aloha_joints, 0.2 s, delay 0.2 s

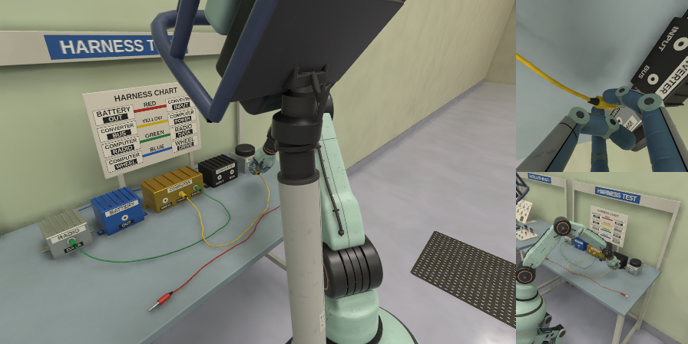R joints 35 24 91 36 34 -54, 539 -306 77, 48 -5 -88, 87 -8 48, 20, tips 0 28 101, 13 2 142, -12 1 141. Torso joints 177. Base. Camera -201 460 638, 61 -64 -46, -71 -70 2
[0.605, 0.427, 1.596, 0.621, 0.590, -0.941, 0.14, 0.000, 0.028, 0.101, 0.013, 0.002, 0.142, -0.012, 0.001, 0.141, 0.177, 0.000, 0.000, 0.000]

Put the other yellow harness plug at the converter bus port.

[0.606, 0.526, 1.418, 0.633, 0.717, -1.074, 0.03, 0.000, 0.028, 0.101, -0.009, 0.000, 0.129, 0.008, -0.001, 0.129, 0.177, 0.000, 0.000, 0.000]
